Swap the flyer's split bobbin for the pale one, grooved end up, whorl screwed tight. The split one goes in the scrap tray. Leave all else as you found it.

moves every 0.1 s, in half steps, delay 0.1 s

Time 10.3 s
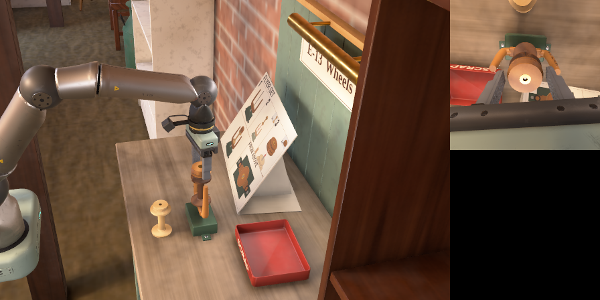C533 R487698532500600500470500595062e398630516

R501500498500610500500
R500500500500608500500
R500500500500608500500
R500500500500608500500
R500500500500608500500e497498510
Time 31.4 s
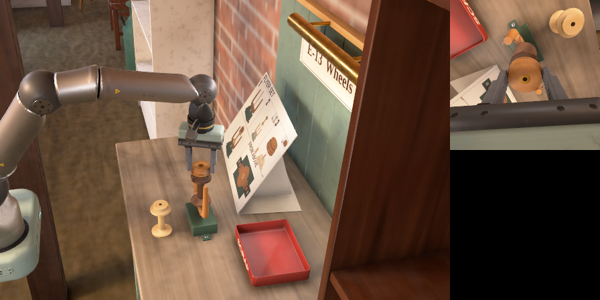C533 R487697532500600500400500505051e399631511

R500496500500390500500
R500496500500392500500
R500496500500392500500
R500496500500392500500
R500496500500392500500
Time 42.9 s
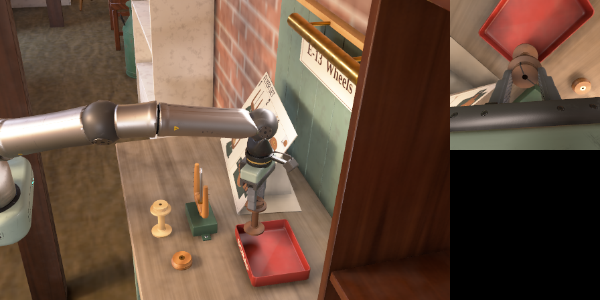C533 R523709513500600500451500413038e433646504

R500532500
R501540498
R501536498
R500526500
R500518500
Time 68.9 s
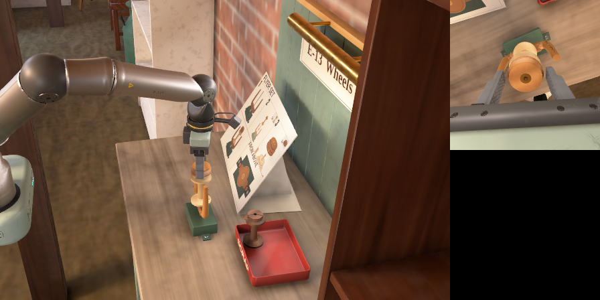C533 R487697532500600500506500400062e409614492

R500500500500436500500
R499500502500472500500
R500500500
R500500500500500500500
R500500500502500501478
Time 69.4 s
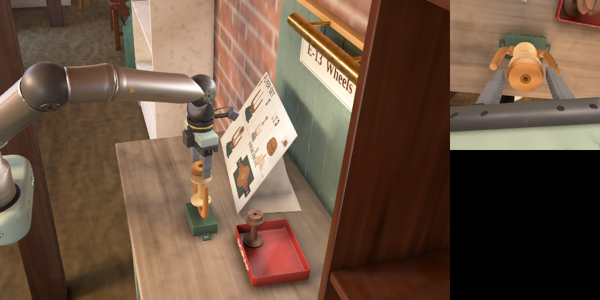C533 R487697532500600500543500410062e410617488

R500500500
R500500500500500500500
hold
R500500500500520500500
R500500500500554500500
R500500500500582500500
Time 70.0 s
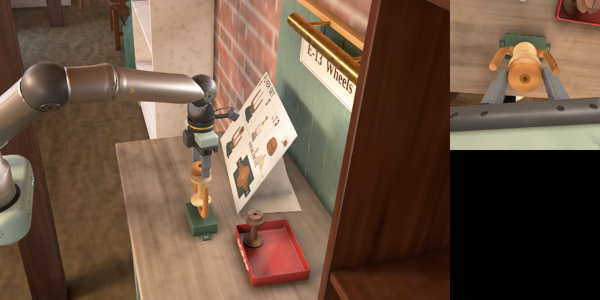C533 R487697532500600500538500407053e410617489

R499500502500598500500
R499500502500606500500e494482525
R500500500500608500500
R500500500500608500500
R500500500500608500500
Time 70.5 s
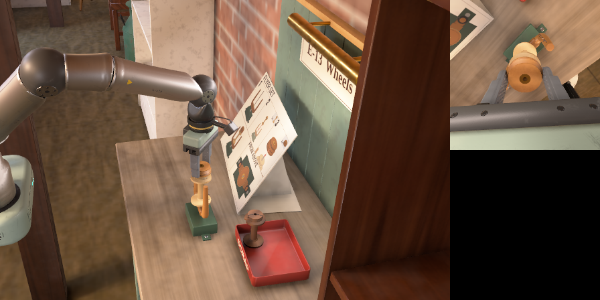C533 R487697532500600500449500414053e408611496

R500500500500608500500
R500500500500608500500
R500500500500608500500
R500500500500608500500
R500500500500608500500e496490525
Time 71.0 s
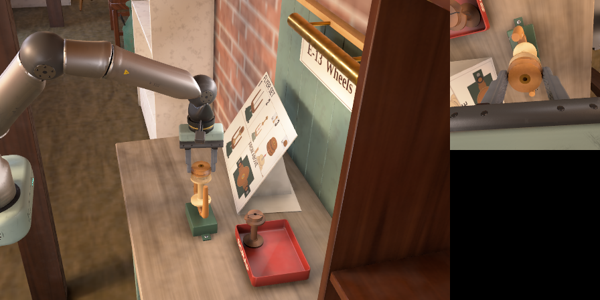C533 R487697532500600500400500501053e406607505

R500500500500608500500
R500500500500608500500
R499500502500610500500
R499500502500610500500
R499500502500608500500
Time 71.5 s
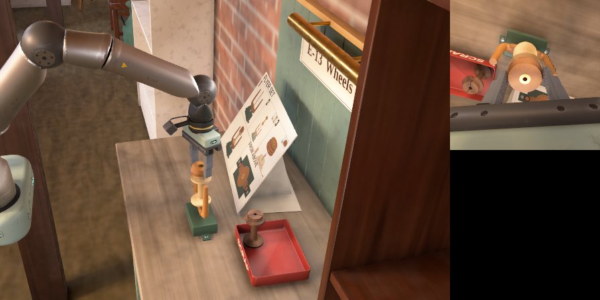C533 R487697532500600500451500587053e405604513

R500500500500608500500
R500500500502608501500
R499500502502608501500e500500520
R499500502500608500500
R499500502500608500500
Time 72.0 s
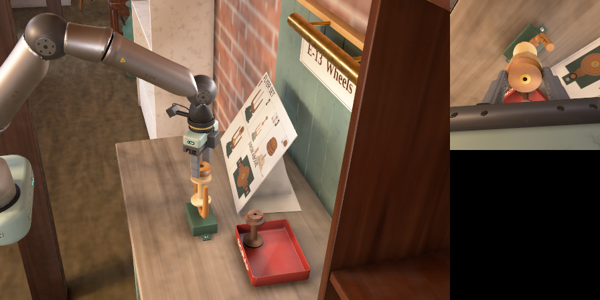C533 R487697532500600500551500586053e404603521

R499500502500608500500
R499500502500608500500
R499500502500608500500
R499500502500610500500
R499500502500610500500
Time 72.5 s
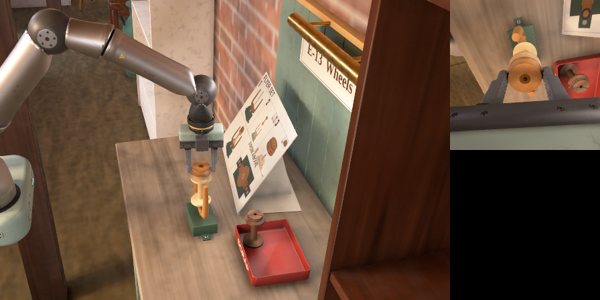C533 R487697532500600500600500499053e404602528

R499500502500608500500e500500520
R499500502500608500500
R499500502500602500500
R499500502500592500500
R499500502500566500500
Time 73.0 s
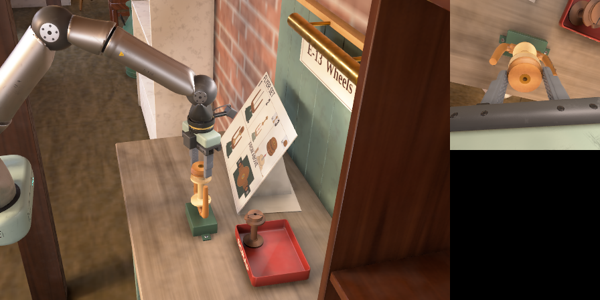C533 R487697532500600500551500414053e404603535

R499500502500530500500
hold
hold
R500500500500498500510
R500500500500498500509
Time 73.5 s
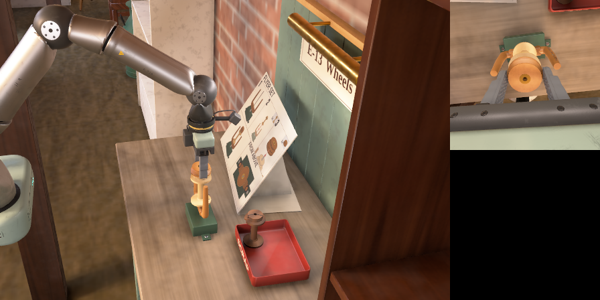C533 R487697532500600500522500402053e403603537

R500500500
hold
R500500500500494500500
R500500500500464500500
R500500500500432500500
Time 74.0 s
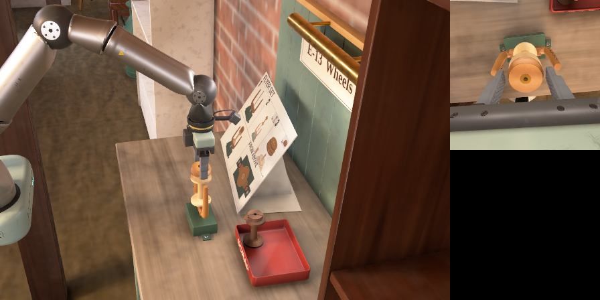C533 R487697532500600500525500403062e404603537

R500500500500408500500
R500500500500396500500
R500500500500392500500
R500500500500392500500
R500500500500392500500e502500467
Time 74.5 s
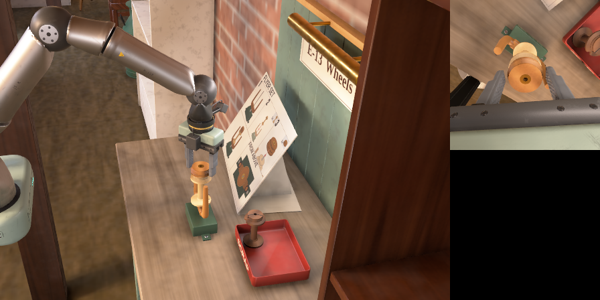C533 R487697532500600500590500456062e404602532

R500500500500392500500
R501500498500392500500
R500500500500392500500
R500500500500392500500
R500500500500392500500
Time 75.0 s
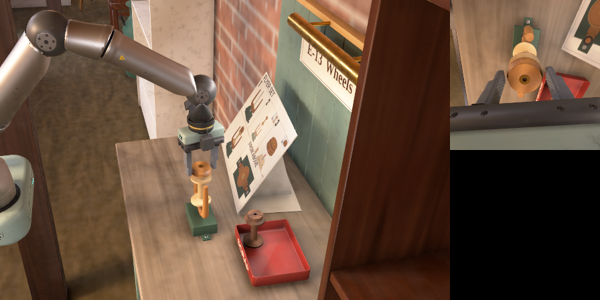C533 R487697532500600500583500555062e404602524

R500500500499392502500
R500500500499392502500
R500500500502392501500e505506466
R500502500502392501500
R498500499500392500500
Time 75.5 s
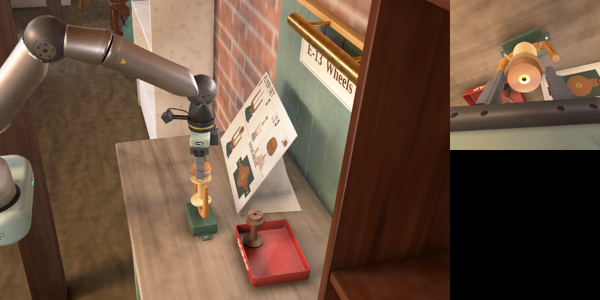C533 R487697532500600500494500600062e405603516

R499500502500390500500
R500500500500390500500
R501502498500392500500
R500500500500392500500e504512465
R500500500500392500500
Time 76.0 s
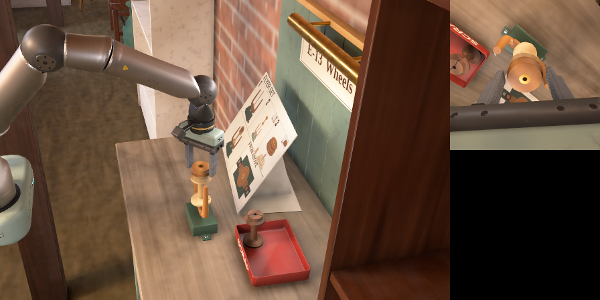C533 R487698532500600500410500544062e406605509

R501500498500392500500
R499500502500392500500
R499500502500392500500
R500500500500392500500
R500500500500392500500e508522463
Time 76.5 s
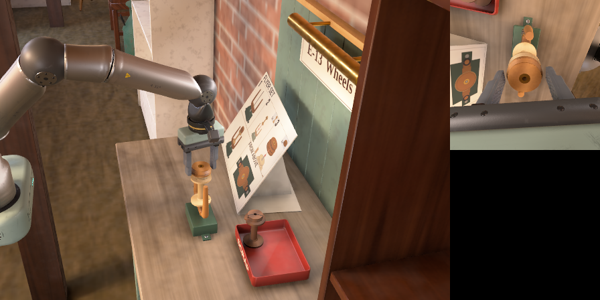C533 R486697532500600500417500445062e407609500

R500500500500392500500
R501502498502392501500
R500500500502394501500
R500500500500404500500
R500500500501418498500
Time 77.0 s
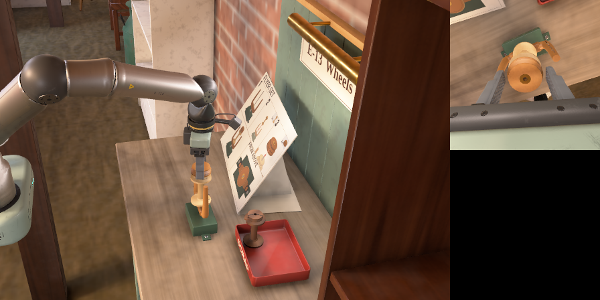C533 R487697532499600500505500400062e410615491

R500500500500452500500
R500502500500484500500
hold
R500500500500500500478
hold
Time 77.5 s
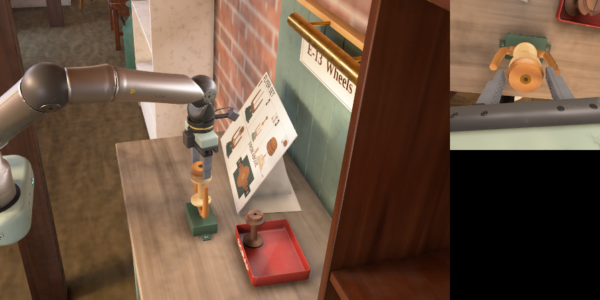C533 R487698532500600500544500410062e410617488

hold
hold
R500500500500508500500
R500500500500536500500
R500500500500568500500
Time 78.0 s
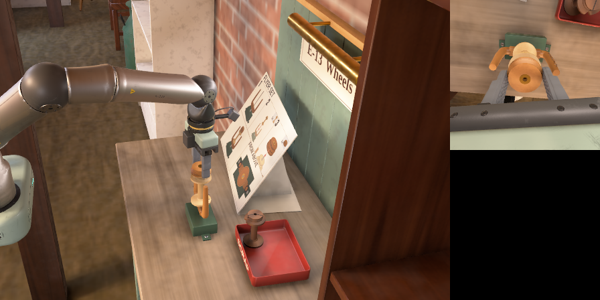C533 R487698532500600500542500409051e410617489

R499500502500592500500
R499500502500604500500e492480524
R499500502500608500500
R499500502500608500500
R499500502500608500500
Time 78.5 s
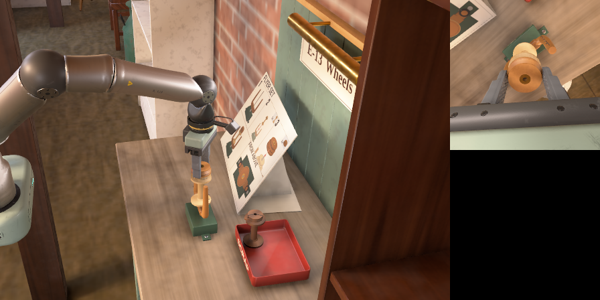C533 R487698532500600500458500409051e408612495

R499500502500608500500
R499500502500608500500
R499500502500608500500
R499500502500608500500e496488525
R499500502500608500500
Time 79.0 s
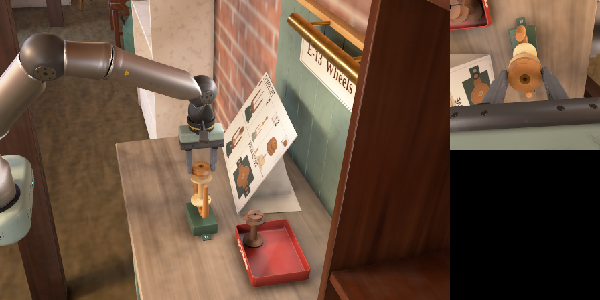C533 R487698532500600500400500491051e407607504

R499500502500608500500
R499500502500608500500
R499500502500608500500
R499500502500608500500
R500500500500608500500
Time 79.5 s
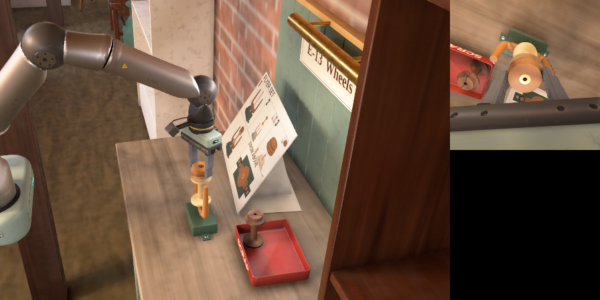C533 R487698532500600500442500581051e405604512

R500500500500610500500
R500500500500610500500
R499500502500608500500e497498520
R499500502500608500500
R500500500500608500500
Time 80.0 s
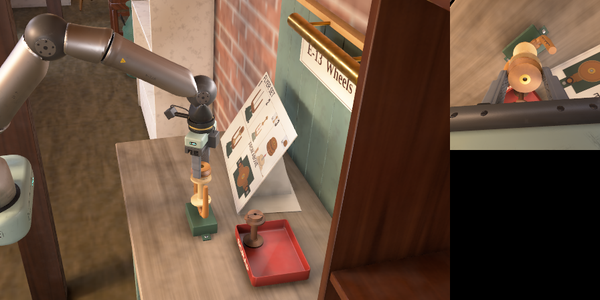C533 R487698532500600500542500591051e404603520

R500500500500608500500
R500500500500608500500
R500500500500608500500
R500500500500608500500
R499500502500608500500
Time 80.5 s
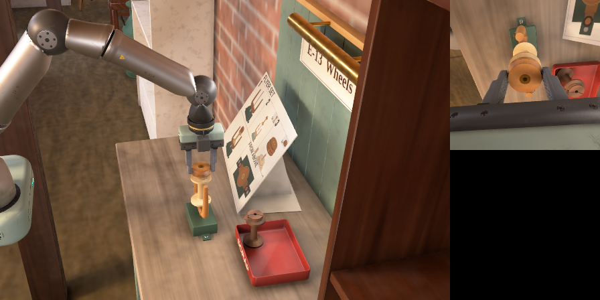C533 R487698532500600500600500510051e404602527

R499500502500610500500
R500500500500610500500e500502520
R500500500500606500500
R500500500500596500500
R499500502500582500500
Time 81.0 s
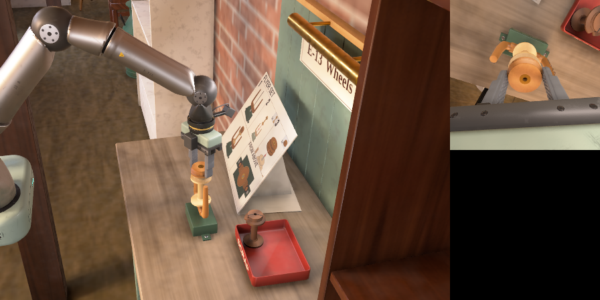C533 R487698532500600500559500419051e404603534

R499500502500548500500
R499500502500516500500
hold
hold
R499500502500498500511
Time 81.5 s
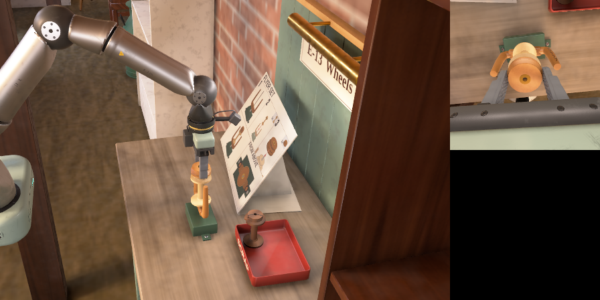C533 R487698532500600500522500403051e404603537

hold
R500500500500494500500
R501500498500464500500
R501500498500430500500
R500500500500408500500
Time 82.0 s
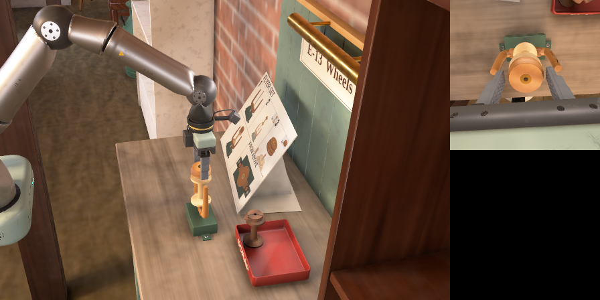C533 R487698532500600500534500406062e404603537

R500500500500398500500
R500500500500394500500
R500500500500392500500
R500500500500390500500
R500500500500392500500e502500467
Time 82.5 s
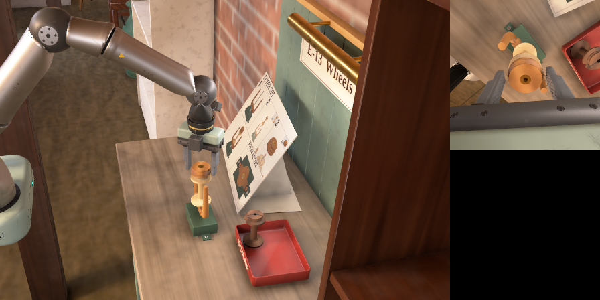C533 R487698532500600500597500475062e404602530

R500500500502392501500
R500500497500392500500
R500500500500392500500
R499500502500392500500
R500500500500392500500
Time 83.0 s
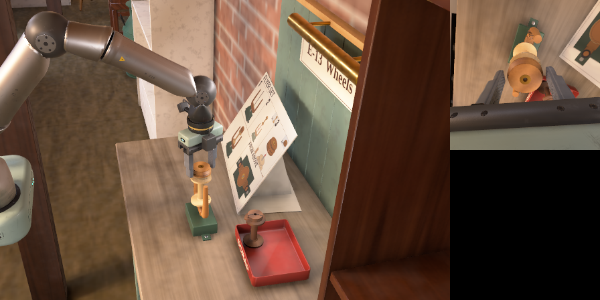C533 R486698532500600500570500571062e404602522

R500500500500392500500
R500500500500392500500
R500500500499390502500e505508466
R500500500500392500500
R501500498500392500500
